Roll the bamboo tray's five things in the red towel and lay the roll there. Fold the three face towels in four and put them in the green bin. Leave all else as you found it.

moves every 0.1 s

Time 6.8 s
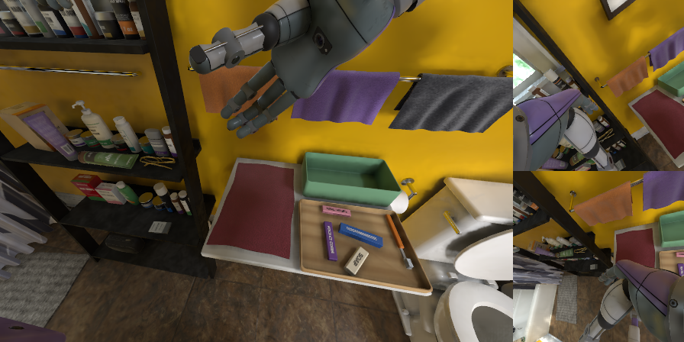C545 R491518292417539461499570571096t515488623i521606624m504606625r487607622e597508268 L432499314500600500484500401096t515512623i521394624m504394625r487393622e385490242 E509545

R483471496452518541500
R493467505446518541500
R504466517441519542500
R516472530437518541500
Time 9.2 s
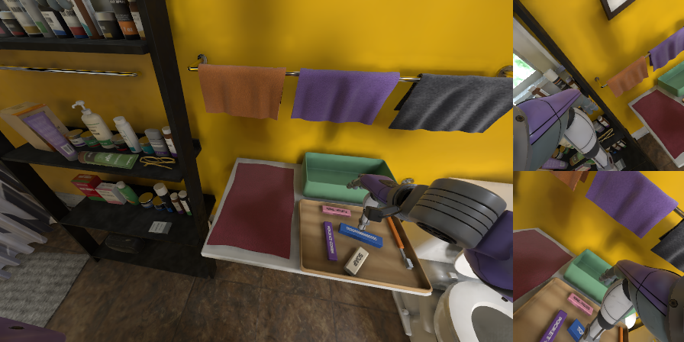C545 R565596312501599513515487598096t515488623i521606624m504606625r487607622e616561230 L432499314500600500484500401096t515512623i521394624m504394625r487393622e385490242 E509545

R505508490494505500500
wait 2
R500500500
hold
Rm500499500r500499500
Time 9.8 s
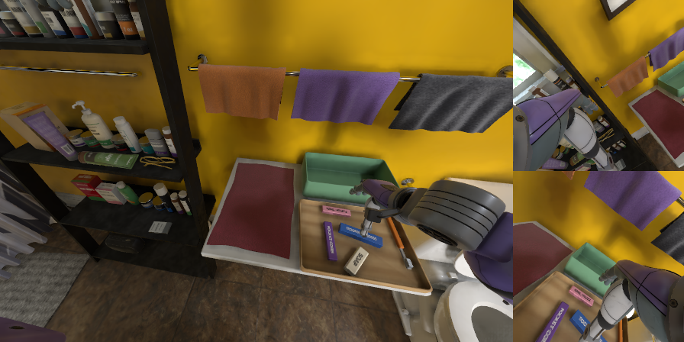C545 R566597310502600509518491598096t515488623i521606624m504606625r487607622e616562230 L432499314500600500484500401096t515512623i521394624m504394625r487393622e385490242 E509545

R500500501t500506501i500494501m500494500r500494500
R500501502t500511501i500489501m500488500r500488500
R501503505t500512501i500488501m500488500r500488500
R501505507t500513500i500488500m500488500r500488500
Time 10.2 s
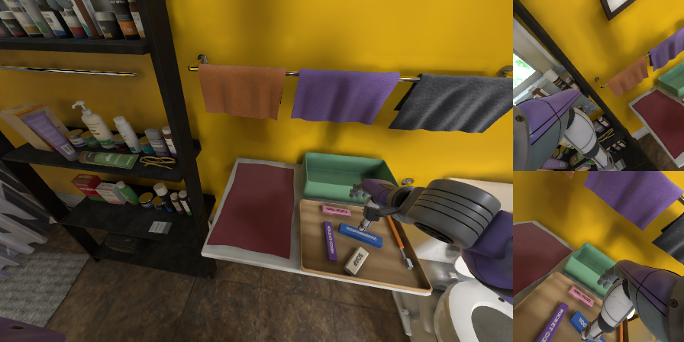C545 R566598311502600509517491598082t515498624i521595626m504595625r488596622e616562230 L432499314500600500484500401096t515512623i521394624m504394625r487393622e385490242 E509545

R502506510t500512500i500489500m500488500r500488500
R503508513t500512500i500489500m500488500r500488500
R502509514t500511500i500489500m500488500r500489500
R502510514t500505500i500498500m500499500r500495500
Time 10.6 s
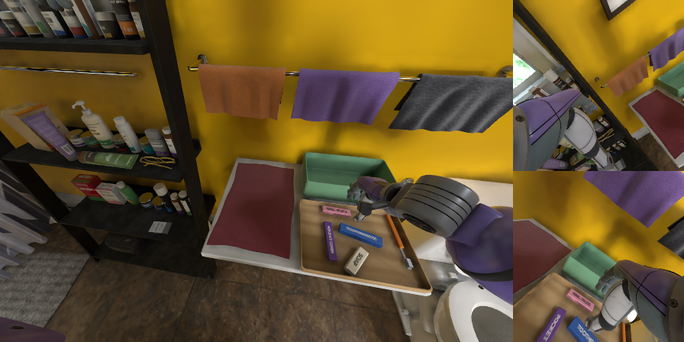C545 R567601316502600508517491598050t515514624i521579626m504579625r488579622e614564233 L432499314500600500484500401096t515512623i521394624m504394625r487393622e385490242 E509545

R502511513t501516498i500492499m500497499r500496500
R503512512t500502500i500497500m500497500
R503513511t500505500i500495500m500496500
R502514510t499495500i500501500
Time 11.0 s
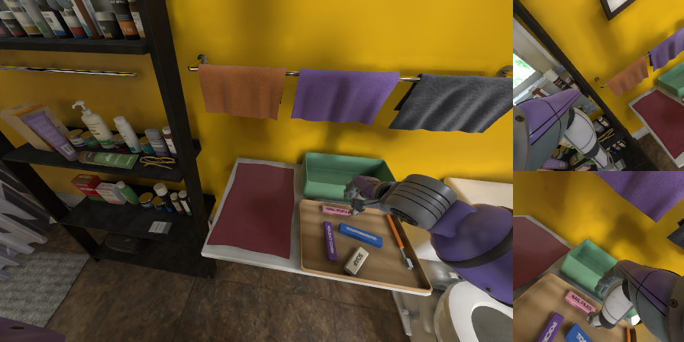C545 R568606321502600509517491598041t515520624i521575625m504577625r488577622e612567235 L432499314500600500484500401096t515512623i521394624m504394625r487393622e385490242 E509545

R501514508t500497500
R501515508
R502514507
R502511506
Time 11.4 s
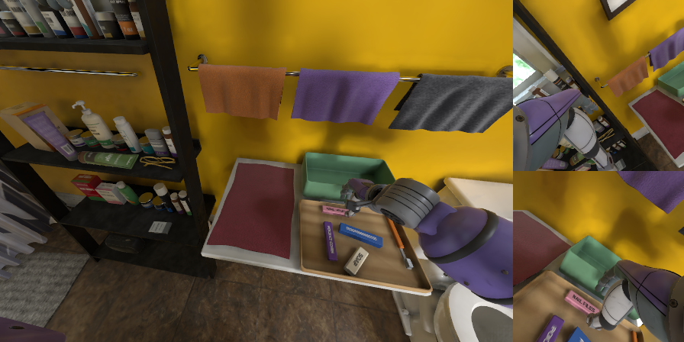C545 R569613324502600508517491598044t515518624i521576625m504577625r488577622e610570236 L432499314500600500484500401096t515512623i521394624m504394625r487393622e385490242 E509545

R501508504
R500505503
R500503502
hold
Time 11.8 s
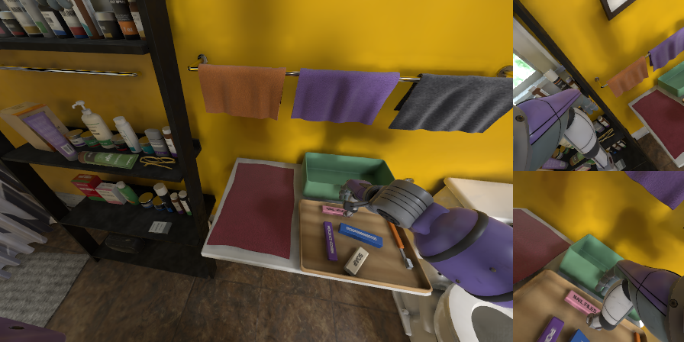C545 R569615326502600509517491598044t515518624i521576625m504577625r488577622e609571236 L432499314500600500484500401096t515512623i521394624m504394625r487393622e385490242 E509545

hold
Rt500499500i500501500m500501500r500501500
R500500499500499500500t500493500i500506500m500506500r500506500
R500500499499496500500t500488500i500512500m500512500r500512500
R500499498499493500500t500484500i500516500m500516500r500516500
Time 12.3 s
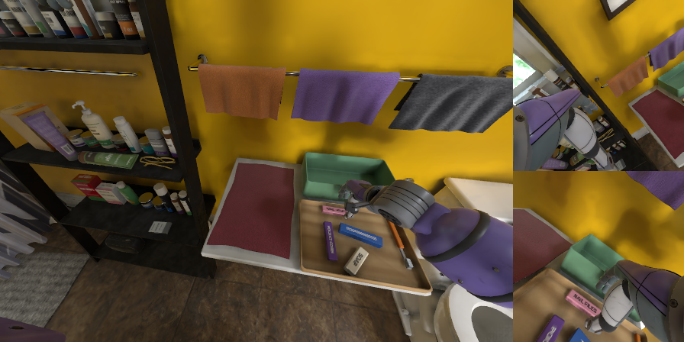C545 R569615325502600508514492599061t515509624i521585625m504585625r488586622e609571236 L432499314500600500484500401096t515512623i521394624m504394625r487393622e385490242 E509545

R500499498499489500500t500482500i500514500m500517500r500515500
R499499497499486501500t500483499i500516499m500517500r500516500
R499499497498484501500t500487499i500512499m500513500r500510500
R498499496498483500500m500507500r500508499
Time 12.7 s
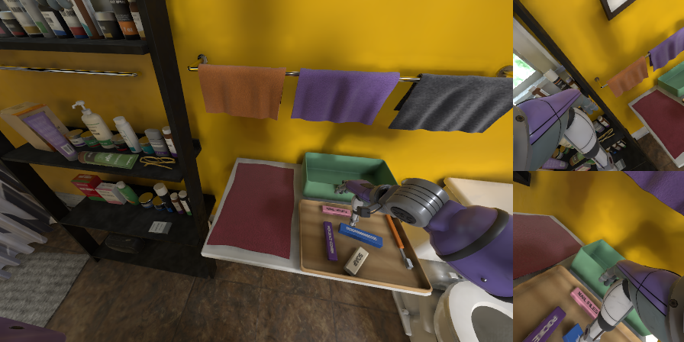C545 R568614324500600506493494600096t515489623i521605624m504605626r487604622e612567234 L432499314500600500484500401096t515512623i521394624m504394625r487393622e385490242 E509545

R499500496498482500500i500502500
R499500497498482500500e507486499
R500499498499482500500r500501500
R500499499499482500500
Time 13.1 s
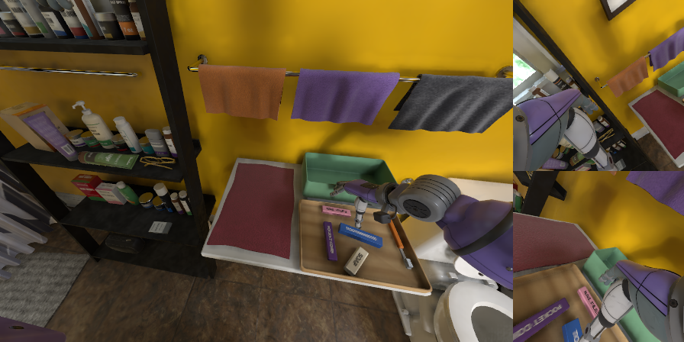C545 R569613319499600504471496595096t515487623i521604625m504606626r487607621e615561229 L432499311500600500483500401096t515512623i521394624m504394625r487393622e385489239 E509545

R500501500498483500500
R499501502498482499500i500502499
R499501503499482499500
R500501504499482500500
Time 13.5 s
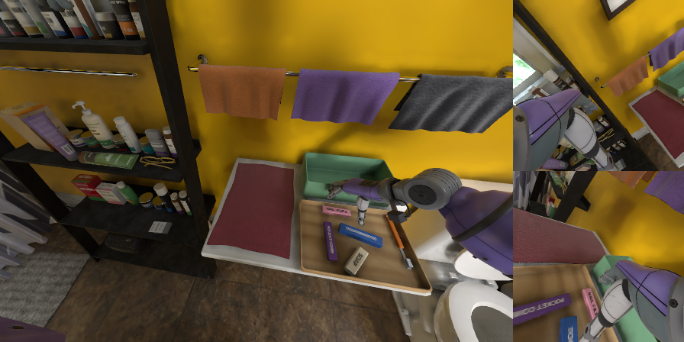C545 R568615324499600502444498583096t515488623i521602625m504606626r487607621e614561236 L432499314500600500484500401096t515512623i521394624m504394625r487393622e385490242 E509545

R501502504499482500500
R500502504500482499500
R500502504500482499500
R500502505499482499500
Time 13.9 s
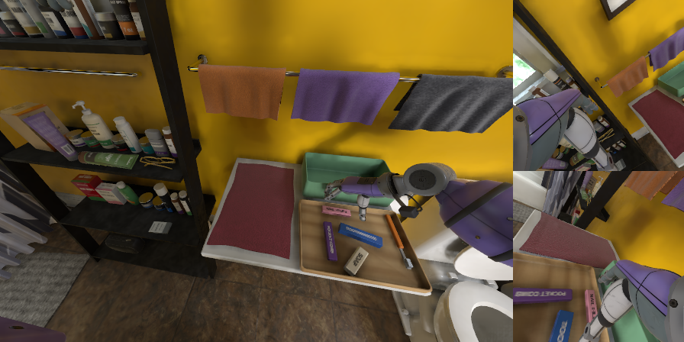C545 R569615321499600501425499566096t515488623i521602625m504606626r487607621e613561236 L432499311500600500483500401096t515512623i521394624m504394625r487393622e385489239 E509545

R501502505499482499500
R501503505500482500500
R501503506500483500500
R501503506500482500500
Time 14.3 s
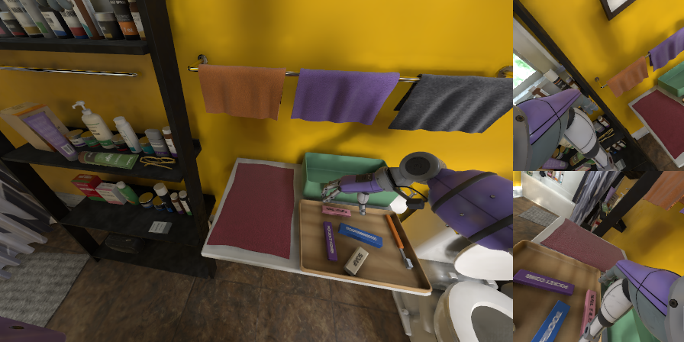C545 R569616323500600500412500547096t515488623i521602625m504606626r487607621e609562243 L432499311500600500483500401096t515512623i521394624m504394625r487393622e385489239 E509545

R500503507500482500500
R500503506500485500500
R500503505500488499500
R501502503500492499500
